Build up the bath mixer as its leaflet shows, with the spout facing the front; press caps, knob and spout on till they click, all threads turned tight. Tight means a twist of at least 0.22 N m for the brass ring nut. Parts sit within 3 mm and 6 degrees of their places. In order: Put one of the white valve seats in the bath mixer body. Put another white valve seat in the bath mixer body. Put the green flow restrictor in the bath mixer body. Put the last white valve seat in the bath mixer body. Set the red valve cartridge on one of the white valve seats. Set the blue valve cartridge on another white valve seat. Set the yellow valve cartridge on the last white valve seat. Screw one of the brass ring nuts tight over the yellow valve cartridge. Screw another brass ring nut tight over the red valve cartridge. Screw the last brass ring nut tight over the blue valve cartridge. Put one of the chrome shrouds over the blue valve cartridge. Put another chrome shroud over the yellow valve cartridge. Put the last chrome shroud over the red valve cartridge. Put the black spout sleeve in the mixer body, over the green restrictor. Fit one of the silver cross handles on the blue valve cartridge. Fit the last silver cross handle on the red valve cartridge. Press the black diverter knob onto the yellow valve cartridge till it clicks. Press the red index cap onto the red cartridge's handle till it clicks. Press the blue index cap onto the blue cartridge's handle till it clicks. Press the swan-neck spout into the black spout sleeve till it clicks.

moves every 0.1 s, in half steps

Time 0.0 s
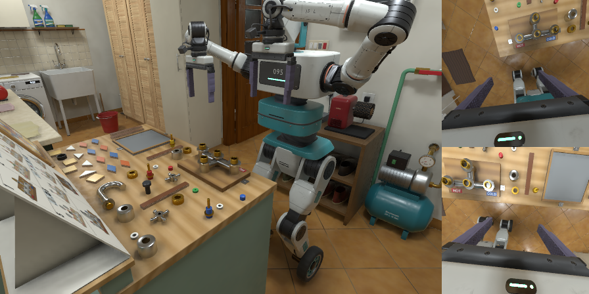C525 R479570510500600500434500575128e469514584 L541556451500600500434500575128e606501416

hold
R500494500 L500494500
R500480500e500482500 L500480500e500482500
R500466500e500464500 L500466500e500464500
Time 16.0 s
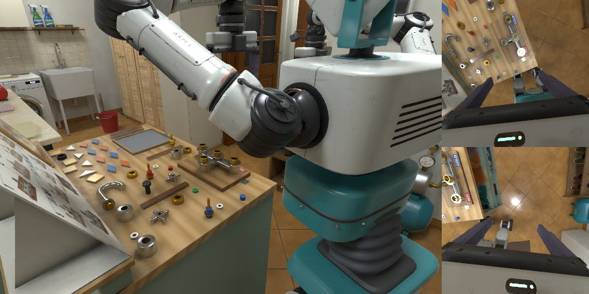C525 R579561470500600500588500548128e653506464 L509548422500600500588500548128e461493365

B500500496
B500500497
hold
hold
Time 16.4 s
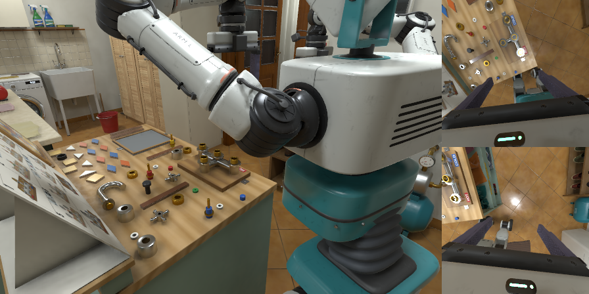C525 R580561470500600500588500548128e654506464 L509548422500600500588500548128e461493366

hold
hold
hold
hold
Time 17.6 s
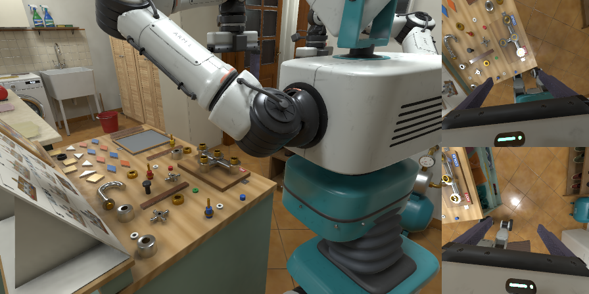C525 R580561470500600500588500548128e654505464 L509548422500600500588500548128e461493366

hold
hold
hold
hold
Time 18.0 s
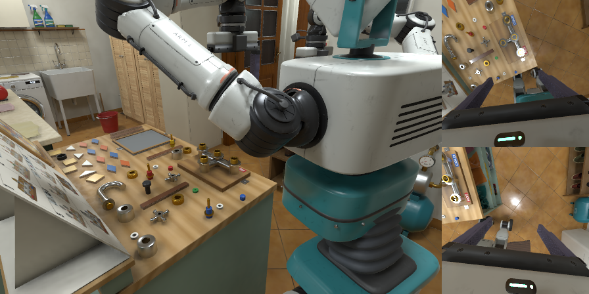C525 R580561470500600500588500548128e654505464 L509548422500600500588500548128e461493366

E506500
E527499
E558497
E588495
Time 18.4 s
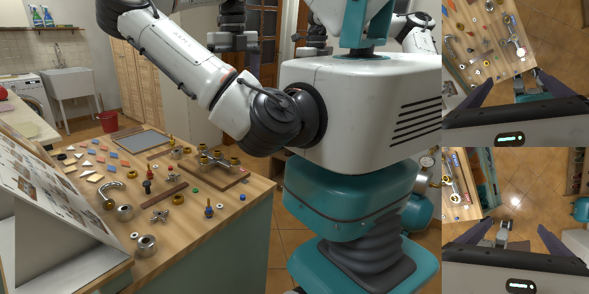C525 R580561470500600500588500548128e654505464 L509548422500600500588500548128e461493366

E603494
E598495
E572496
hold
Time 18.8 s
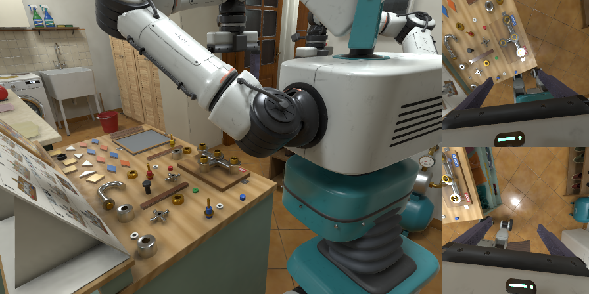C525 R580561470500600500588500548128e654505464 L509548422500600500588500548128e461493366

hold
hold
hold
hold
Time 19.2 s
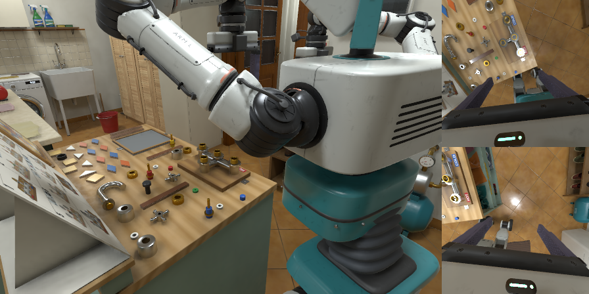C525 R580561470500600500588500548128e654505464 L509548422500600500588500548128e461493366

hold
hold
B499500496
B498500483
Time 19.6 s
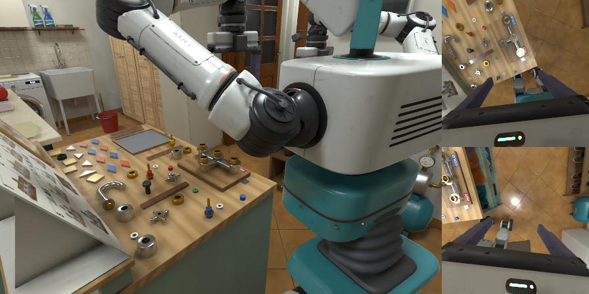C525 R581561470500600500588500547128e655505463 L510548423500600500588500547128e461493367

B495500465
R503500501 L503500501 B493500449
R504500500 B492500440
L503500501 B492501437
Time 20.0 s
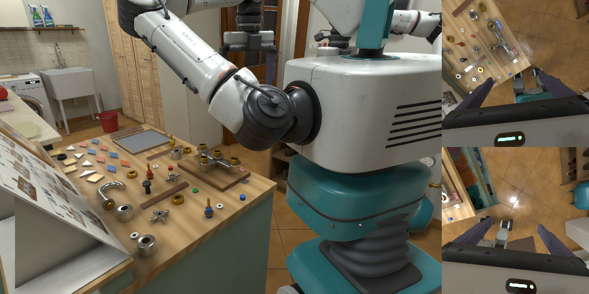C525 R598561466500600500594500535128e670506449 L520548429500600500594500535128e464493381

B492501440
B493501449
B495500463
B497500480
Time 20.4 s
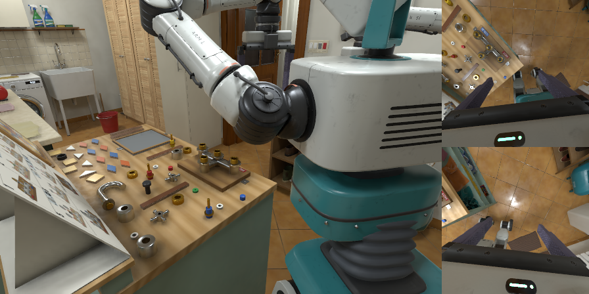C525 R615561459500600500598500520128e684506431 L533548434500600500598500520128e470493395

L497500500
R496500502
L497500500
R500500500
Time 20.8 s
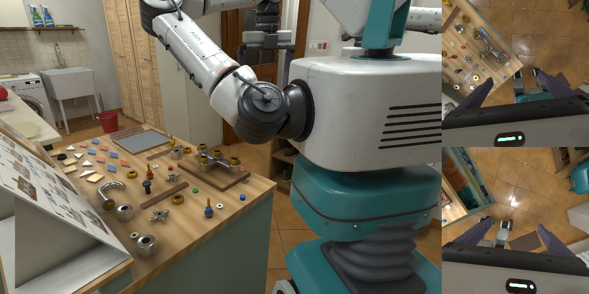C525 R615561458500600500598500519128e684505430 L533548434500600500598500519128e470493396

hold
hold
hold
L479520505500496500460
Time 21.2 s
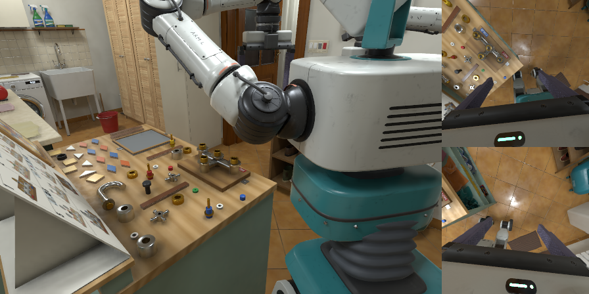C525 R616561458500600500598500519128e684506430 L533548435500600500598500519128e470493396

L455544510500492500460
L434562511500488500460
L424570513500484500460
L421576513500484500460
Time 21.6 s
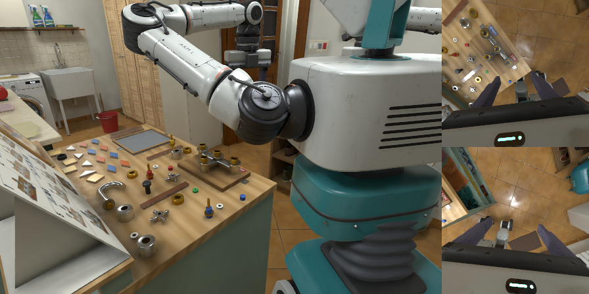C525 R616561458500600500598500519128e684506430 L521560437500600500596500527084e461502392

L420576515500484500460e457546467
L421574516500484500472e462542467
L425572514501486501500
L441562510501488501500
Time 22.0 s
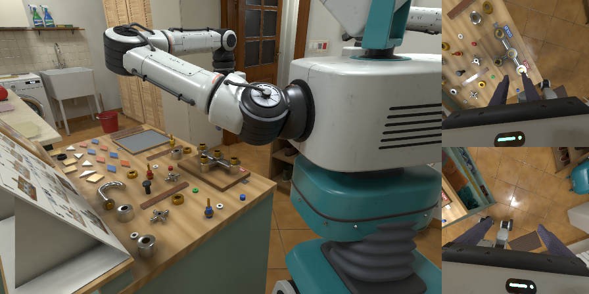C525 R616561458500600500598500519128e684506430 L504577440501600500592499538036e452512385

L461550507501492501500
L480530503
L494514500
hold
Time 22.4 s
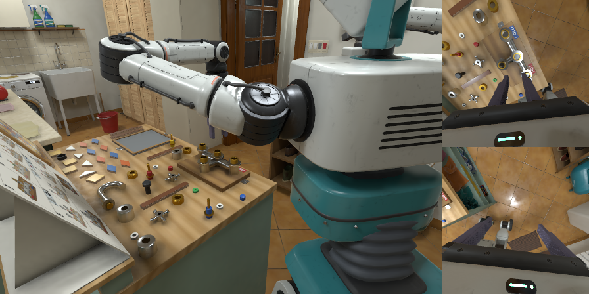C525 R616561458500600500598500519128e684506430 L498585441500600500591500541036e450516383

hold
hold
L485508481500502500500
L469518460500506500500
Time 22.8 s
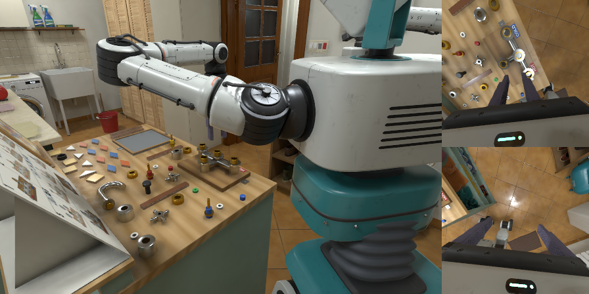C525 R616561458500600500598500519128e684506430 L497585439500600500591500541036e449517381

L456524442500508500500
L449528429500510500500
L446530423497512500500
L444532422497512500500
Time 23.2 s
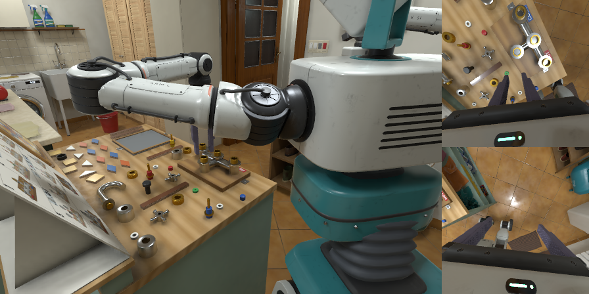C525 R616561458500600500598500519128e684506430 L485592423501600500594499533036e442527364

L443532423499510501500
L443532423499510501500
L443530423499512501500
L443530423499512501500
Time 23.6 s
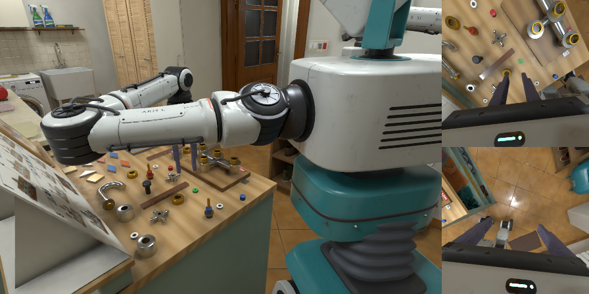C525 R616561458500600500598500519128e684506430 L472599406500600501597499525036e442540340

L444532422499512501500e534566397
L444532422499512501500e544558401
L446532423499510501500e550530404
L443532423499510501500e553506410
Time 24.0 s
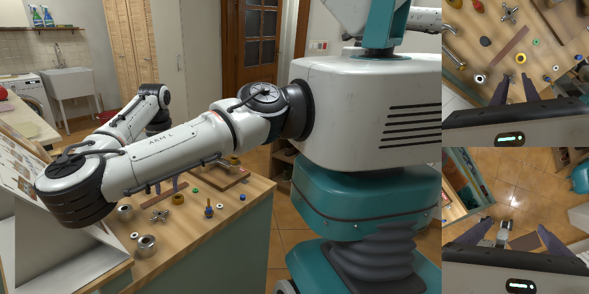C525 R616561458500600500598500519128e684505430 L461606389501600501599499516036e452552317

L442530422499512501500e558508417
L442530422499512501500e559514429
L445530428499510501500e552496439
L449530432499510501500e546482449
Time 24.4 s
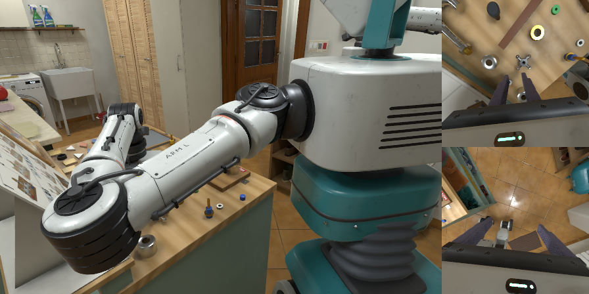C525 R616561458500600500598500519128e684506430 L448613372501600500600499508036e465553301

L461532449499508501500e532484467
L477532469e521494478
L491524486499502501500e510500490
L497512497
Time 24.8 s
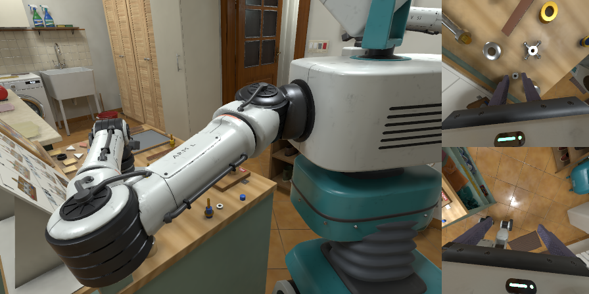C525 R616561458500600500598500519128e684506430 L444619366500600500600500505036e470551296

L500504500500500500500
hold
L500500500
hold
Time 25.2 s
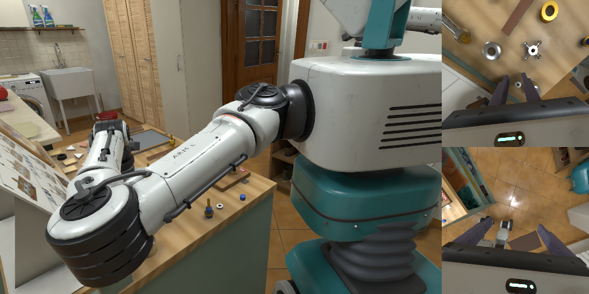C525 R616561458500600500598500519128e684506430 L444619366500600500600500505036e470551296

hold
L500470500
L500442500500502500500
L501440499499514501500
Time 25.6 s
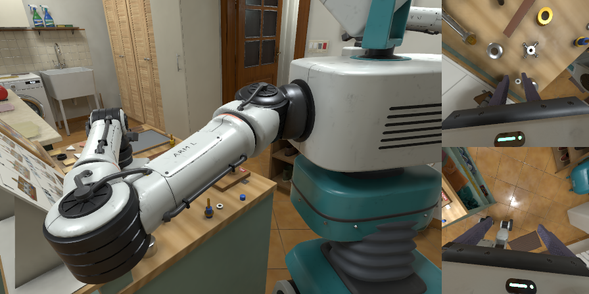C525 R616561458500600500598500519128e684506430 L444611366500600500600500503036e470550296

L503454497499526501500
L503474497499534501500e497474500
L503492497497536500500
L500500497497538500500
